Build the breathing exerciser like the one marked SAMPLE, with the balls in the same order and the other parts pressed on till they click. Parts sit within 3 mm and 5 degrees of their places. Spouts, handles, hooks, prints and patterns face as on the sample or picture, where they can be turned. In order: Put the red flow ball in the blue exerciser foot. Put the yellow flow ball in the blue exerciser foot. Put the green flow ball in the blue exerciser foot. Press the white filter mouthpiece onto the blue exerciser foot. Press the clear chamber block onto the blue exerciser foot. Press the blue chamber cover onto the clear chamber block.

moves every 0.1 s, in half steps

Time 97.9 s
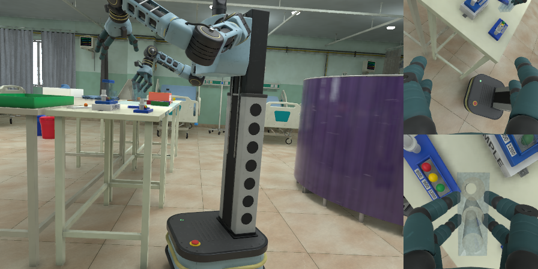C508 R415495669483594471412498547024t519482630i519523631m481522631r481481631e493472705 L421462528478565573578467553112t519566631i519434631m481434631r481566631e500462475

R534482439500452500500
R534484439499454501500
R533486441499456501500
R533490443499458499500
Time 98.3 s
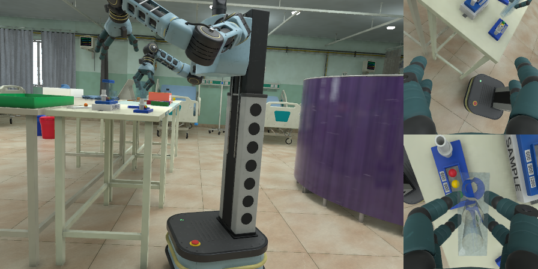C508 R421493658490594468402498522024t519482630i519523631m481522631r481481631e490470706 L421462528478565573578467553112t519566631i519434631m481434631r481566631e500462475

R529492448499462499500
R525496455500466500500
R522500461500470500500
R520512469500480500500
